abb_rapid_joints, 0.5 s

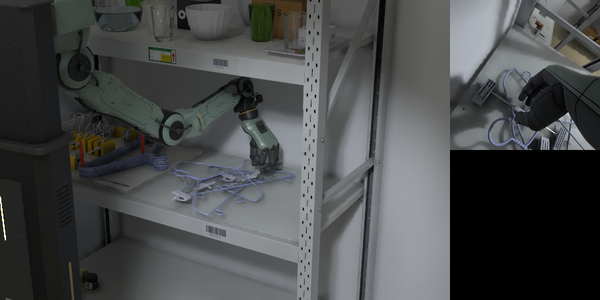R joints 15 48 56 -23 -101 87, 735 -241 46, 11 23 -97, -26 -93 -25, 24, tips 19 35 149, 31 77 150, 8 77 150, -13 48 80. Torso joints 535. Base. Camera -1273 -1101 901, 84 41 -35, 44 -90 -1
MoveAbsJ [15.0,47.8,55.8,-23.1,-100.9,86.9], vmax, fine, tool0;
g_MoveTo 23.5;
Set_thumb [19.5,34.6,148.5];
Set_index [30.5,77.5,149.7];
Set_middle [8.0,77.0,149.8];
Set_ring [-13.4,48.2,80.0];
Set_torso [535.0];
Set_base [0.0,0.0,0.0];

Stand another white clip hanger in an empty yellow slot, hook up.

MoveAbsJ [16.4,48.0,52.5,-18.1,-97.7,87.3], vmax, fine, tool0;
g_MoveTo 24.2;
Set_thumb [19.4,34.0,148.8];
Set_index [30.5,77.2,149.8];
Set_middle [7.9,77.2,149.9];
Set_ring [-13.4,48.2,80.3];
